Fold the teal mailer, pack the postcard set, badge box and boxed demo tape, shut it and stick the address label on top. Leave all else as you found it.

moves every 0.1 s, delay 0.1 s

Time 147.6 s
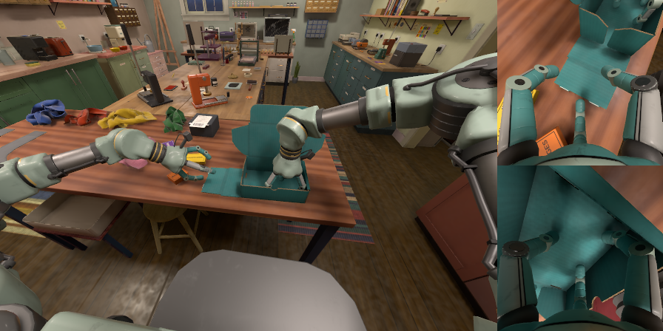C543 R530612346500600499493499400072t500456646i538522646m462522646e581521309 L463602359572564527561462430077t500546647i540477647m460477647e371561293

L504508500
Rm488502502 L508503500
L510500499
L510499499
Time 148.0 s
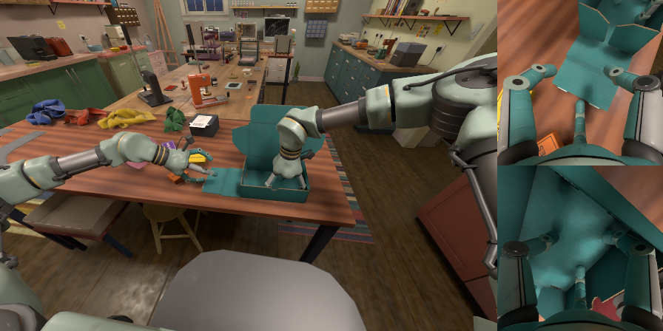C543 R530612346500600500493500400072t500456646i538522646m462522646e581521309 L465604359572564527561462430080t500548647i541476647m459476647e372562295

hold
L505499500m500501500
Ri492499501 L504498500m501503500
L503495500
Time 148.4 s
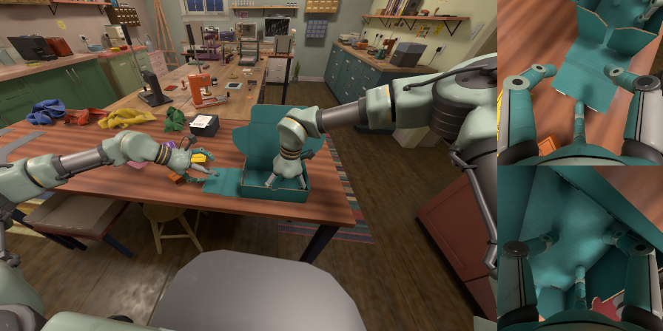C543 R531612346500600500493500400072t500456646i538522646m462522646e581521309 L466603359571565527561463430082t500548647i541476647m457473647e373562295

Rm488502503 L503493500m502504500
L503490500m503506500
L504489500m504506500e502494503
L506486500m504507500
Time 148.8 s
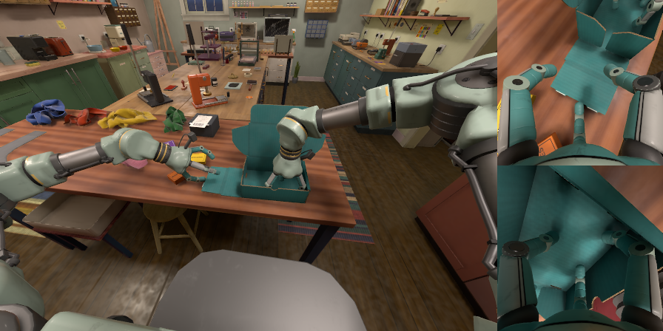C543 R531612345500600499493499400072t500456646i538522647m462522646e581521309 L466601359571565527561462430083t500548647i541476647m456472647e373561295

L509484499m505508500
Rm487503502 L513482499
L518480498m507510500
L524479497
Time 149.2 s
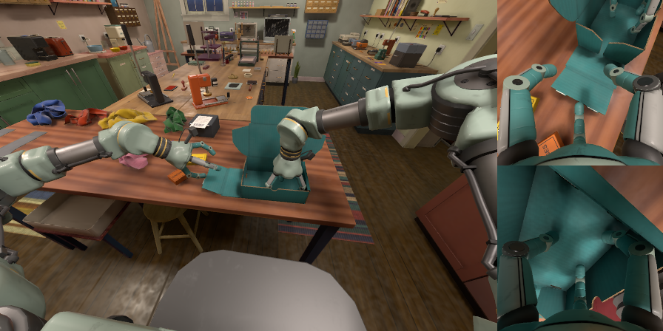C543 R531612346500600499493499400072t500456647i538522647m462522646e582521309 L469595359571565527561463430083t500548647i541476647m455472646e374558297

L529481497m508512499
L527483498m507510499
L516482499
L499484500m501503501
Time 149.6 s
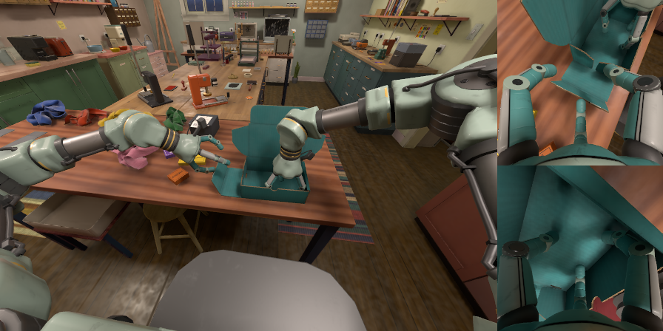C543 R530612346500600499493499400072t500456647i538522647m462522646e581521309 L476589358571565527561463430076t500548647i541476647m463481645e377556301

L478497502m499501501
Rt500500501 L465518504m499499501
Ri493499501 L464540504m499498500
L473548503m499498500
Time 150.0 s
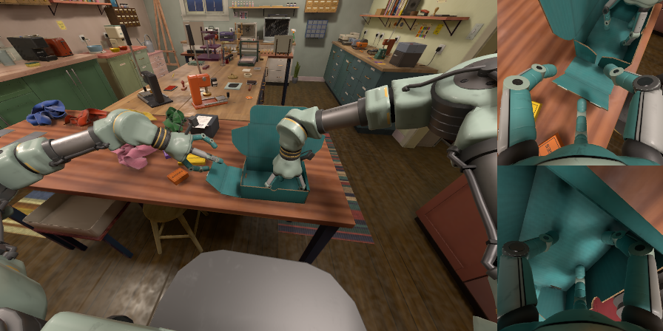C543 R530612346500600499493499400072t500456647i538522647m462522646e581521309 L468590359572564527561462430077t500548647i541476647m461481647e374556298

L486536502m497496500
Ri494499501 Lm497496500
hold
Rt500500499
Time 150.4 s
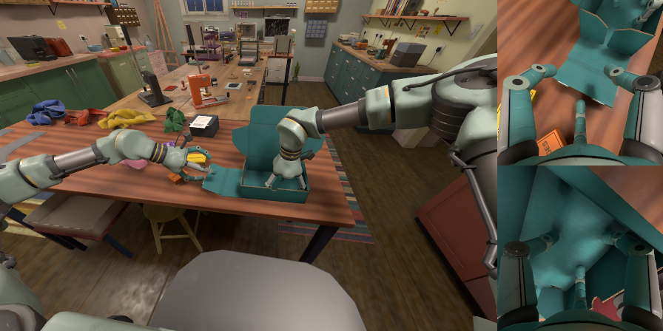C543 R530612346500600500493500400072t500456647i538522647m462522646e581521309 L463602359572564527560462430080t500548647i541476647m459477647e371561294

Ri494498500
L503501500
L509505499499501500500
L518507498
Rt500501501m488503503 L526502497e511499516
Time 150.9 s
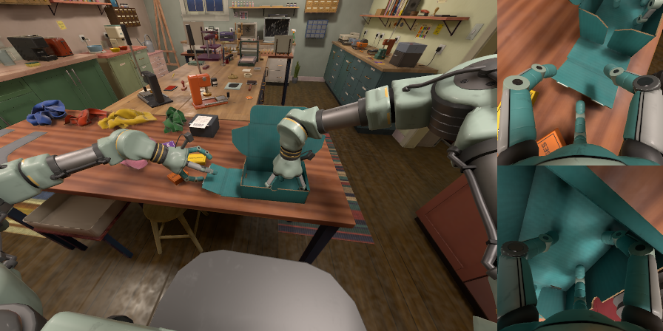C543 R530612345500600499493499400072t500455646i538522646m462522646e581521309 L464602359572564527560462430080t500548647i541476647m458476647e372562294

L530490497
Ri495499501 L530473497
L529460497
L533454497
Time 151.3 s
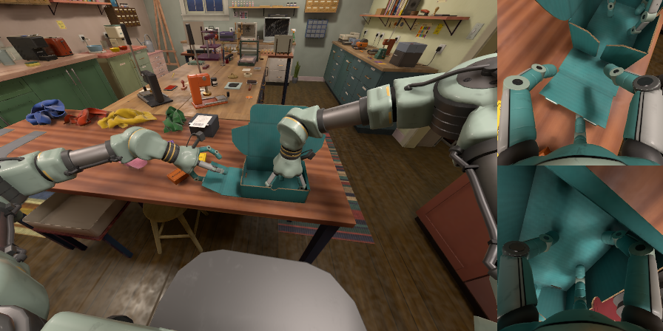C543 R530611346500600499492499400072t500456647i538522646m462522647e581521309 L474599358572565526560461430080t500548647i541476647m458476647e376560300

Ri495498501 L540455496
L548462495m502502500
L553471494m503502500
L557483493
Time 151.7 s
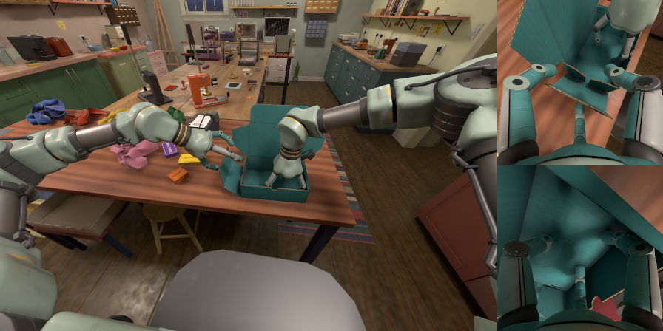C543 R530612346500600499492499400072t500456647i538522646m462522647e581521309 L490582356572565526560462430081t500548647i541476647m457475647e387552312

Rm487502502 L556494494m503502500
L547502495
Rt500501500 L533504496m502502500
L517501498
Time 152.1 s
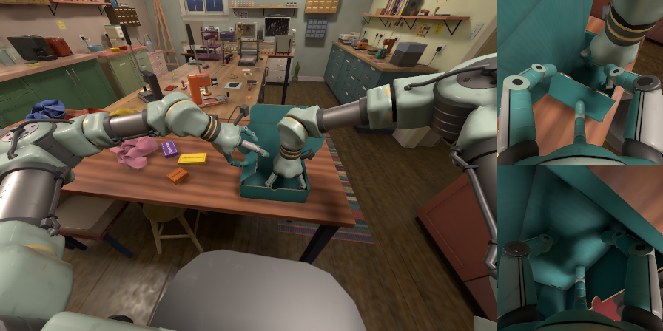C543 R530612345500600499492499400072t500456647i538522646m462522647e581521309 L507579354572565526560462430080t500548647i541476647m459475646e398550320

L502494500499500501500m500502500
L481481504497499505500
Rm487502501 L462476505492499508500m499501500
L446486502483497506500m498500501
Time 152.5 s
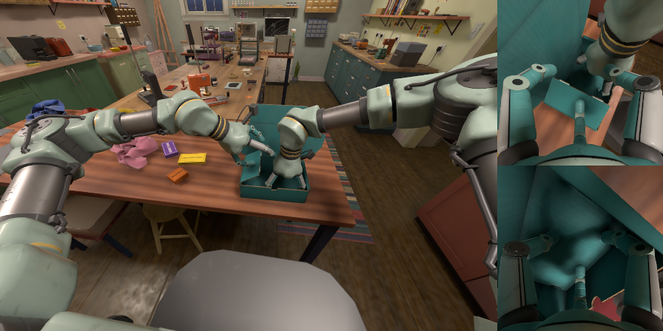C543 R530611345500600499492499400072t500456647i538522646m462522647e581521309 L507576354569568525562462431078t500548647i541476647m461477646e399545320

L438503498475494501500m498500501e465500475
L434516496470492498500m498500500e464511473
Ri496498501 L434522496469491496500m499500500e466514472
L434524495468492496500m500499500e470516473
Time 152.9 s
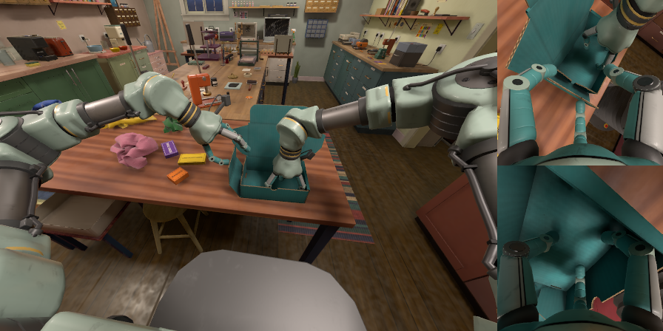C543 R530612346500600500493500400072t500456647i538522646m462522646e581521309 L484578353566574507567445450080t500548647i541476647m459477647e386547311

L435524494468492496500m500499500
L438527494469492497500
L446533495473493497500
L465543497483495498500
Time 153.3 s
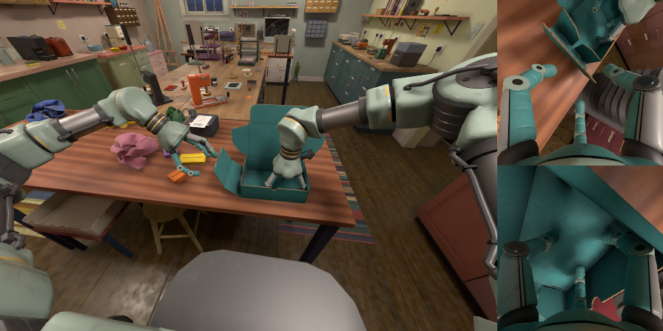C543 R530612345500600500493500400072t500456647i538522646m462522646e581521309 L463586351570570488567429479080t500548647i541476647m459476647e378552304

L488547498491498499500
L516535497496499497500
L537517495498499495500
Rm488502502 L550502494500499492500
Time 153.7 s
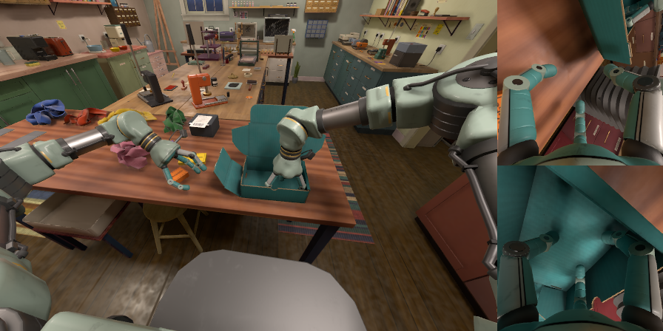C543 R531612346500600500492500400072t500456647i538522646m462522646e581521309 L456601349573565480566425495080t500548647i541476647m459476647e377559302

L553495494501499491500
L553491495503499490500
L551490496506499489500e514508513
Ri496498501 L547491497508500488500e512511510
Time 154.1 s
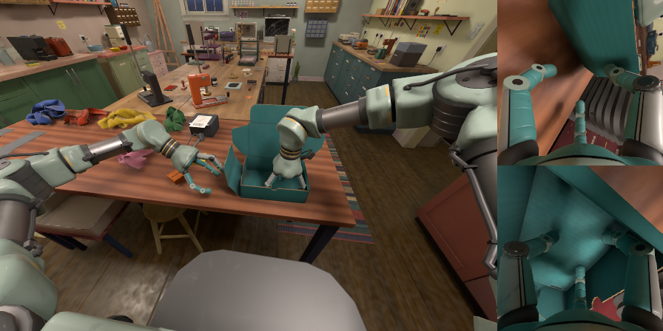C543 R530612345500600500492500400072t500456647i538522646m462522646e581521309 L475600347580557481557418495080t500548647i541476647m459476647e382563306

L540493500508499489500
Ri497498501 L532496507505495493500
Rt500501500m488502503 L524497512502493497500
L514499510500494499500
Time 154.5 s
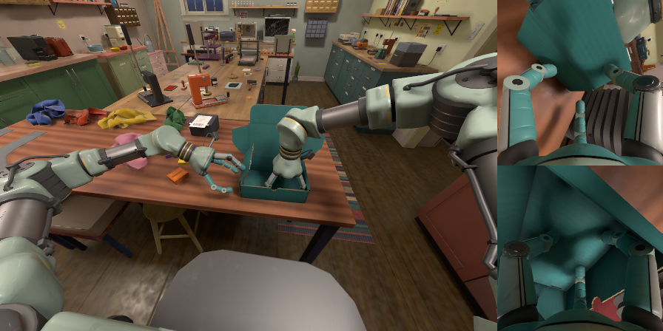C543 R530612346500600500492500400072t500456647i538522646m462522646e581521309 L490597347587548487546412488080t500548647i541476647m459476647e386567310

hold
Li501500500
Rm487502502 Lt500500499
hold
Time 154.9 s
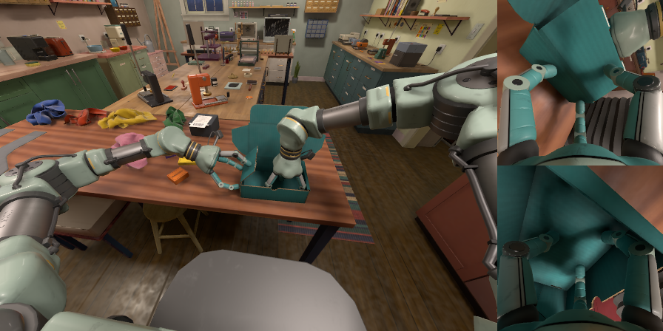C543 R530612345500600499492499400072t500456647i538522646m462522647e581521309 L494597350588547492546412490080t500548647i541476646m458476647e387568311

Lt500486500
Lt500490504
Rt500502499 Lt500494504
Lt500503503
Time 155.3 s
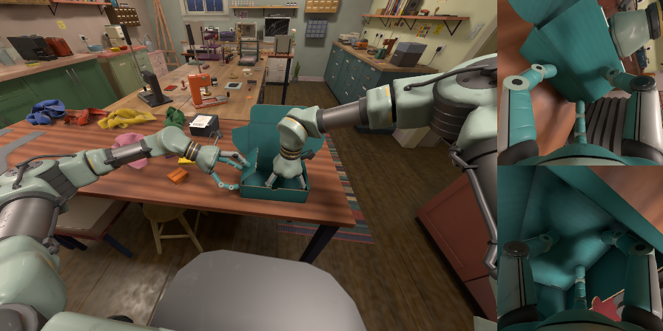C543 R530612345500600499492499400072t500456647i538522646m462522647e581521309 L494597350588547492546412490075t500540649i541476646m458476647e387568311

Ri497498502 Lt500499500
Rt500499500m487503502 Lt500498500
hold
Rt500499501
Rt500499501
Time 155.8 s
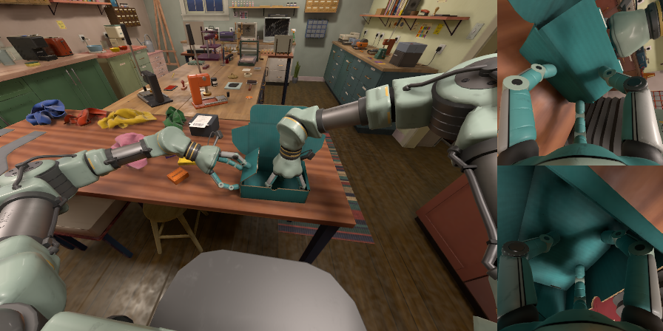C543 R530612345500600498492498400071t500457646i538521647m462521647e581521309 L494597350588547492546412490075t500540650i541476646m458476647e387568311

Ri497499501m487504502
Rt500498501
Ri497500501
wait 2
Rt500497500m486504502 L505499499503500512500
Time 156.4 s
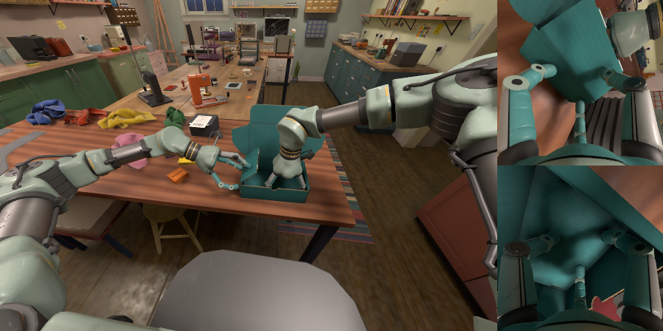C543 R530612345500600499492499400071t500457647i538521647m462522647e581521309 L494597350588547492546412490075t500540650i541476646m458476647e387568311

L508497498506499523500
L511497499507498532500
Rt500497501i497500501m486504502 L511499499506497535500i500501500
L510503499505497536500t500502500
